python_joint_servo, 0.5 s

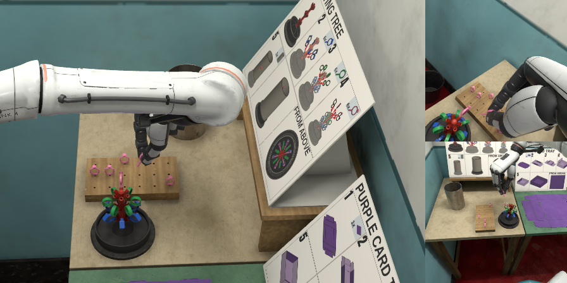R joints 20 34 67 -4 120 -140, 617 -65 187, -17 7 -98, 15 99 4, 0, tips 22 59 176, 24 73 177, 9 64 89, -14 61 80, -31 59 72. Torso joints 455. Base. Camera 134 -906 1157, 44 57 -69, 83 -56 6
arm.servo_j([0.347, 0.585, 1.161, -0.075, 2.101, -2.447])
arm.gripper.move(0.000)
arm.move_thumb(0.022, 0.059, 0.176)
arm.move_index(0.024, 0.073, 0.177)
arm.move_middle(0.009, 0.064, 0.089)
arm.move_ring(-0.014, 0.061, 0.080)
arm.move_little(-0.031, 0.059, 0.072)
torso.move(0.455)
base.move(0.000, 0.000, 0.000)

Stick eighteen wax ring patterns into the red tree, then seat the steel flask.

arm.servo_j([0.351, 0.694, 1.075, -0.256, 2.302, -2.564])
arm.move_thumb(0.022, 0.064, 0.174)
arm.move_index(0.025, 0.069, 0.176)
arm.move_ring(-0.015, 0.061, 0.080)
